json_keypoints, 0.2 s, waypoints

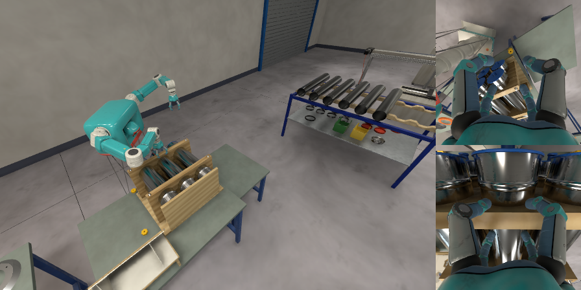R 343 -128 493, 0 0 -100, 100 1 0, 75, tips 0 -44 123, 44 0 123, 0 44 123, -44 0 123. L 416 268 691, 0 1 -100, 51 86 1, 66, tips 0 40 123, 39 0 123, 0 -40 123, -40 0 123. Base. Camera 891 -1196 1464, -6 77 -64, 100 4 -4
{"right": {"points": [343.4, -127.3, 612.6, 295.4, -127.9, 492.7, 390.9, -127.2, 492.5], "thumb": [0.0, -44.5, 122.7], "index": [44.3, 0.0, 122.6], "middle": [0.0, 44.4, 123.0], "ring": [-44.3, 0.0, 122.8]}, "left": {"points": [416.1, 267.6, 811.2, 438.3, 305.3, 691.4, 394.3, 231.2, 691.0], "thumb": [0.0, 39.7, 123.1], "index": [39.3, 0.0, 123.3], "middle": [0.0, -39.9, 123.3], "ring": [-39.6, 0.0, 123.4]}, "base": [0.0, 0.0, 0.000]}

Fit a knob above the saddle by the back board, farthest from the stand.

{"right": {"points": [343.5, -127.7, 644.8, 295.3, -128.3, 525.0, 390.8, -127.7, 524.7], "index": [44.5, 0.0, 122.6], "middle": [0.0, 45.0, 123.0], "ring": [-44.9, 0.0, 122.7]}, "left": {"points": [415.9, 267.6, 811.3, 438.0, 305.1, 691.5, 394.2, 231.4, 691.1], "thumb": [0.0, 39.7, 123.0], "index": [39.8, 0.0, 122.9], "middle": [0.0, -40.6, 123.1], "ring": [-39.9, 0.0, 123.7]}, "base": [0.1, 0.0, 0.000]}
